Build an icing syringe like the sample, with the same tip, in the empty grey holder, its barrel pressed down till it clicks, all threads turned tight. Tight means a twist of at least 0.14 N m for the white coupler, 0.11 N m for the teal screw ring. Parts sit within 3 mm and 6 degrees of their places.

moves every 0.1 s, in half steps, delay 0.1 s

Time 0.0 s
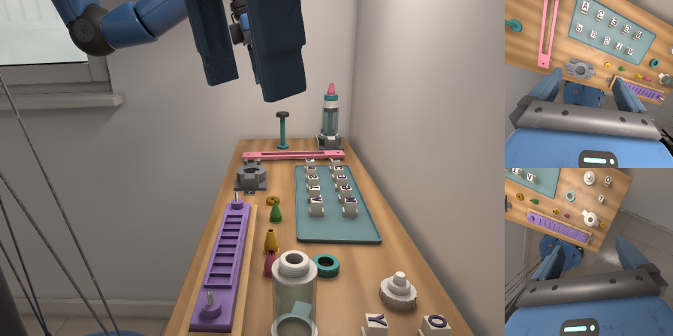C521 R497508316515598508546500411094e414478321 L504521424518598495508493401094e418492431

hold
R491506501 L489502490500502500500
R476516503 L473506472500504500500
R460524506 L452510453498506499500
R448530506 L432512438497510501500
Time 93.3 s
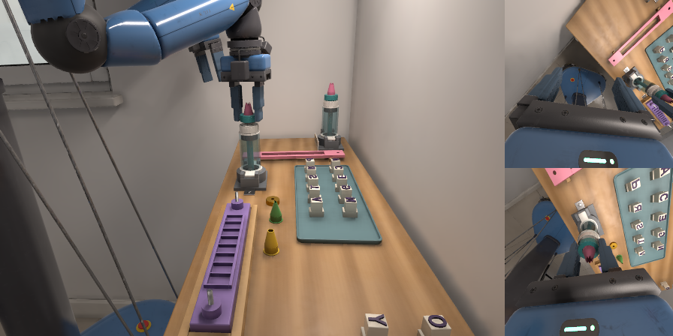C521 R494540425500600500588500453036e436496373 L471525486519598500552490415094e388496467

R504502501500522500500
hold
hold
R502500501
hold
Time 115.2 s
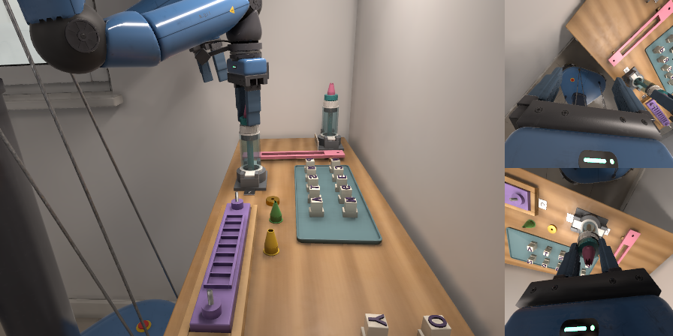C521 R494542425500600500475500597036e436496372 L472525486519598500552490415094e388496467

R500502500500610500500
R500502500500610500500
R500502500500610500500
R500502500500610500500
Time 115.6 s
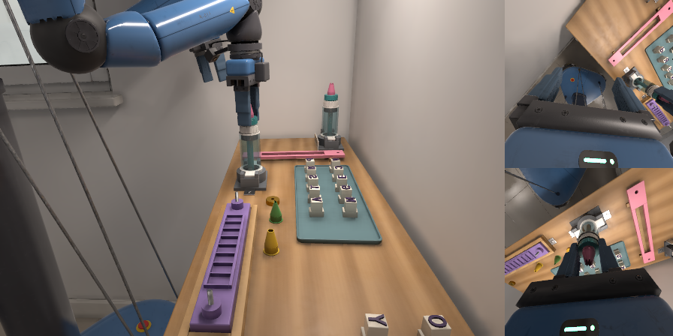C521 R494542425500600500556500583036e436496372 L472525486519598500552490415094e388496467

R500502500500608500500
R500502500500608500500
R500502500500602500500
R500502500500590500500
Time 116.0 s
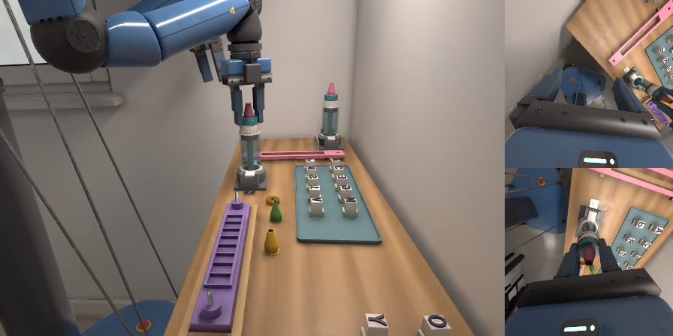C521 R494542425500600500599500517036e436496372 L472525486519598500552490415094e388496467

R500502500500572500500
R500502500500554500500
R500502500500538500500
R500502500500526500500
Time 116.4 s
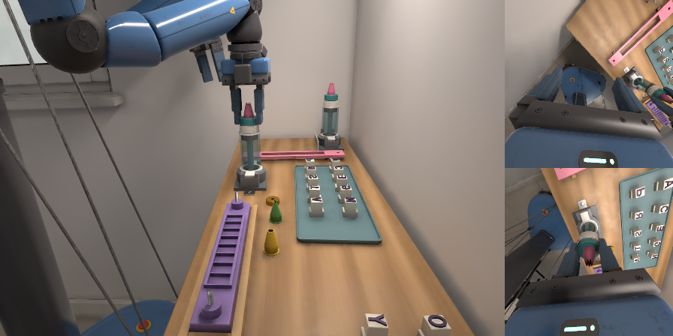C521 R494542425500600500597500475037e436496372 L472525486519598500552490415094e388496467

R500502500500514500500
hold
hold
R498500499
R498498499
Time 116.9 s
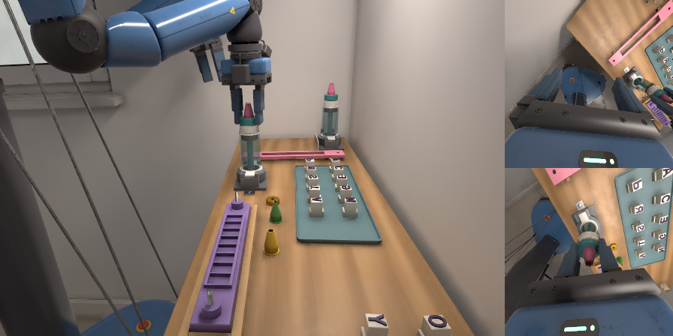C521 R494542426500600500595500470036e436496372 L472525486519598500552490415094e388496467

hold
R500496500
hold
hold
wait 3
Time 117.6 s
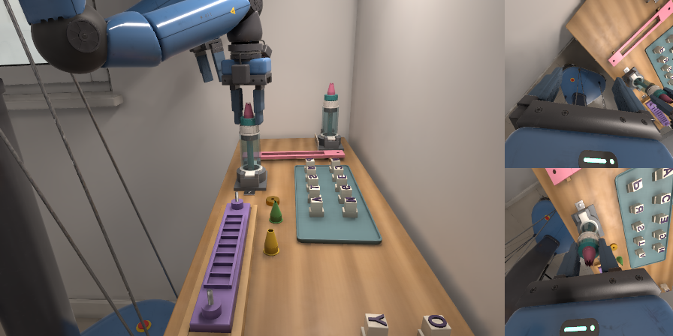C521 R494542426500600500595500469036e436496372 L472526486519598500552490415094e388496467

R498494499
hold
hold
R498494499500500500521
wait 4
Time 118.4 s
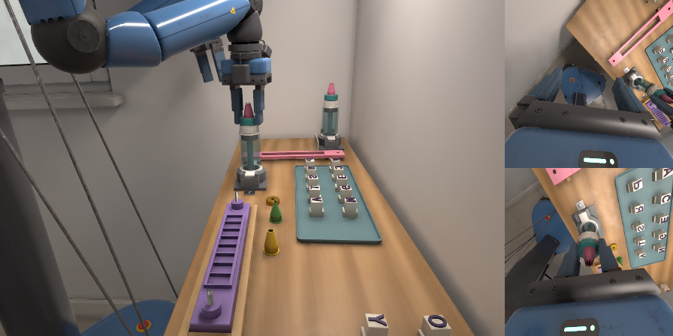C521 R494542426500600500595500470040e436496372 L472526486519598500552490415094e388496467

hold
hold
hold
hold
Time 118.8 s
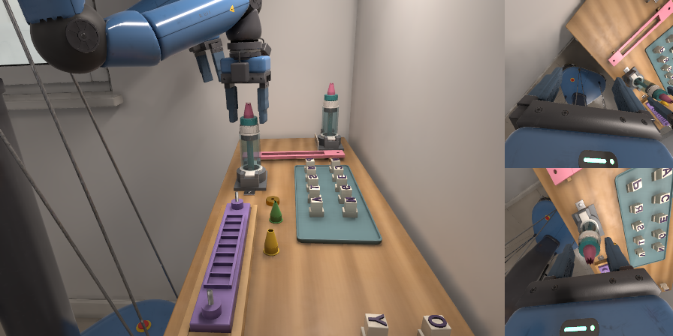C521 R494541425500600500595500470057e436496372 L472525486519598500552490415094e388496467

hold
R501500498
hold
hold
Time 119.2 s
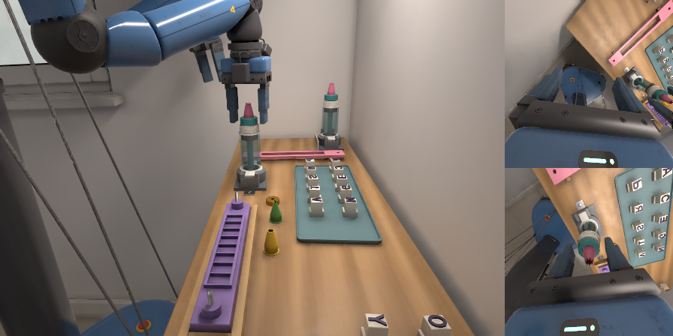C521 R494541425500600500595500469057e436496372 L472525486519598500552490415094e388496467

hold
hold
R499502502
hold
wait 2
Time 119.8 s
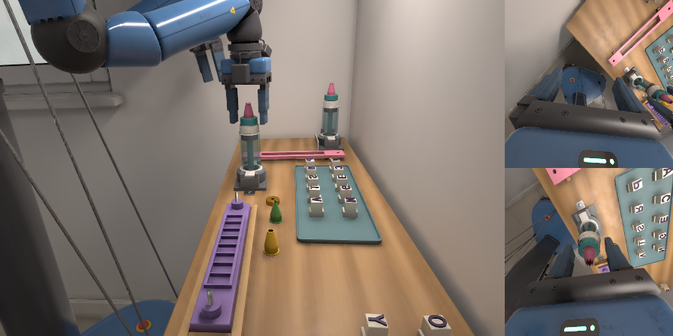C521 R494542426500600500595500470057e436496372 L472526486519598500552490415094e388496467

R498492499507496498500
R496482499514492494500
R491472495521488494500
R486468491527486494517
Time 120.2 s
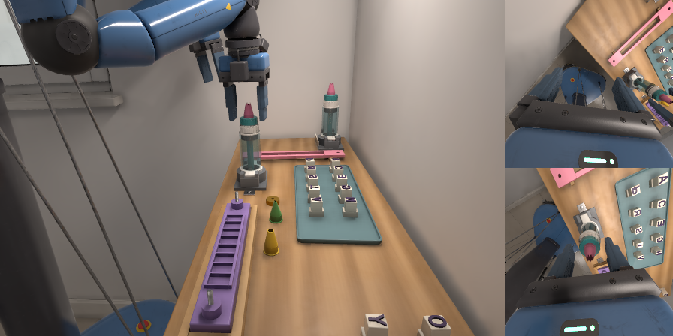C521 R494538425503599510597500475057e432496369 L472526486519598500552490415094e388496467

R481468488530484493500
R477468486532484493533
R475470486531484495500
R473472485531484495500
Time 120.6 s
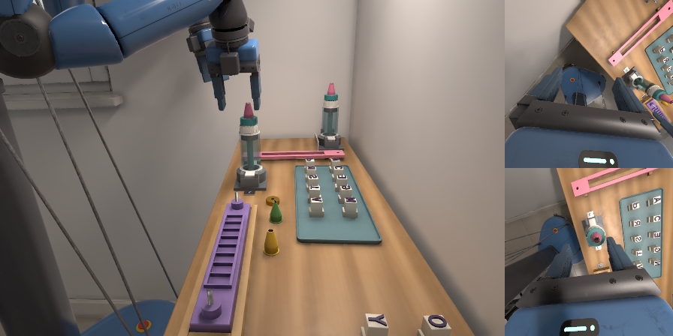C521 R489531422504594533599500487078e421495361 L472525486519598500552490415094e388496467

R473474485532484498500
R472474483532484500500
R470474482530484499500
R470476482530484499500
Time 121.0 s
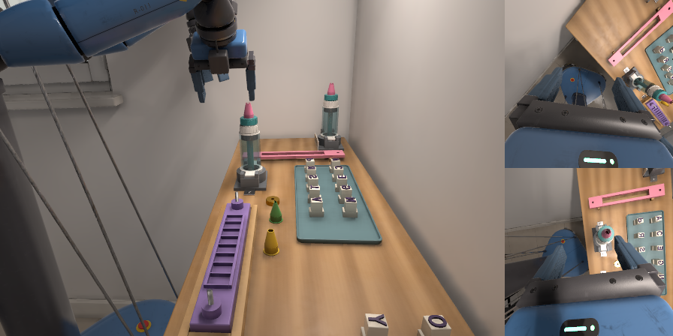C521 R482525418500583555600500499090e409493359 L472525486519598500552490415094e388496467

R470476482531484502500
R470476482529484501500
R475482486523488501500
R484488491516492503500
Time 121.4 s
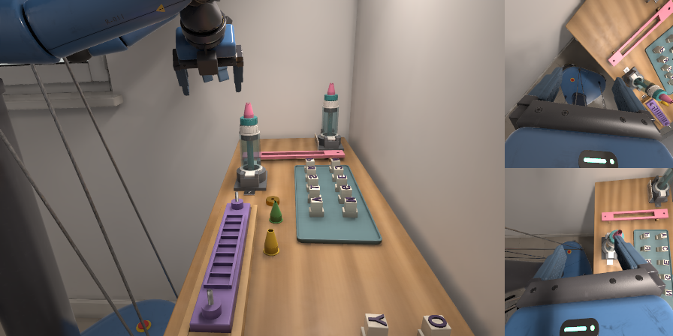C521 R476520415493570571599499510090e402491363 L472525486519598500552490415094e388496467

R493494496510496503500
hold
hold
hold
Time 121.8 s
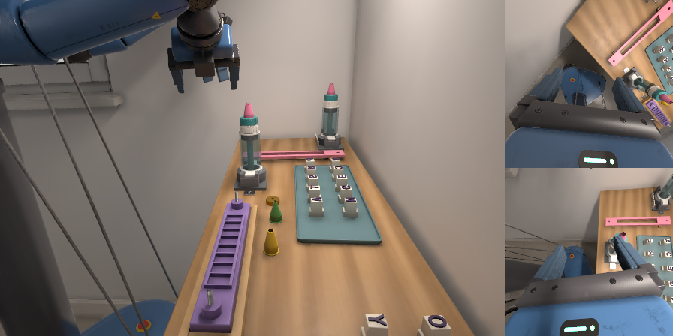C521 R475519414491566574599500512090e402491365 L472526486519598500552490415094e388496467

R498500499
hold
hold
hold
hold
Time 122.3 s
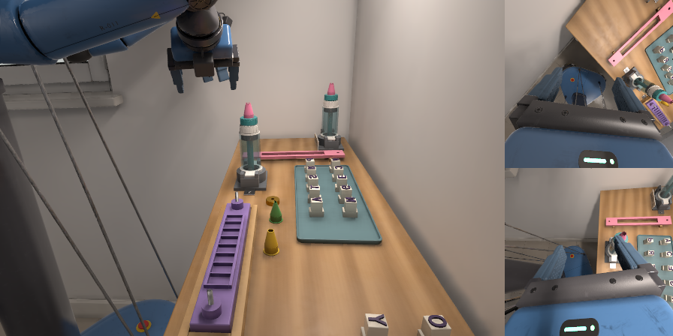C521 R475519414491567574599500512090e401491365 L472525486519598500552490415094e388496467

hold
hold
hold
hold
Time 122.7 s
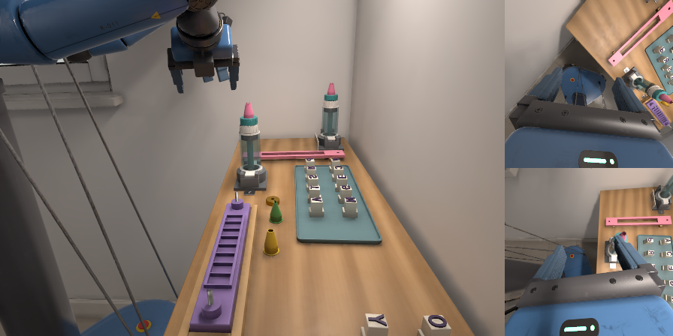C521 R475519414491567574599500512090e401491365 L472525486519598500552490415094e388496467

hold
hold
hold
hold
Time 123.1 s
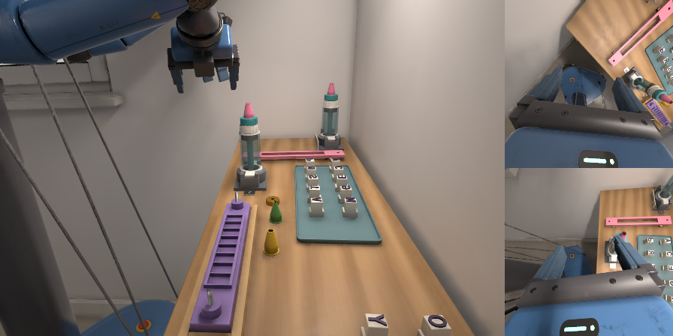C521 R475519414491567574599500512090e401491365 L472525486519598500552490415094e388496467

done
